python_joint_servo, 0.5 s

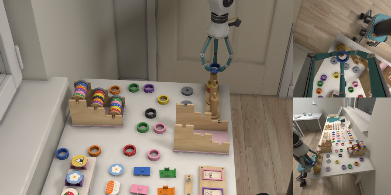R joints 62 107 -74 130 -92 74 129, 268 -412 133, 0 0 -100, 25 97 0, 36, tips 0 -22 198, 22 13 199, -22 14 199. Torso joints 325. Base. Camera 713 891 1115, -10 -76 -64, -99 15 -2
arm.servo_j([1.079, 1.865, -1.290, 2.264, -1.613, 1.285, 2.255])
arm.gripper.move(0.036)
arm.move_thumb(0.000, -0.022, 0.198)
arm.move_index(0.022, 0.013, 0.199)
arm.move_middle(-0.022, 0.014, 0.199)
torso.move(0.325)
base.move(0.000, 0.000, 0.000)

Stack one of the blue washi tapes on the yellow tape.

arm.servo_j([1.063, 1.854, -1.311, 2.256, -1.640, 1.258, 2.258])
arm.gripper.move(0.022)
arm.move_thumb(0.000, -0.004, 0.193)
arm.move_index(-0.004, -0.003, 0.189)
arm.move_middle(0.003, -0.002, 0.189)
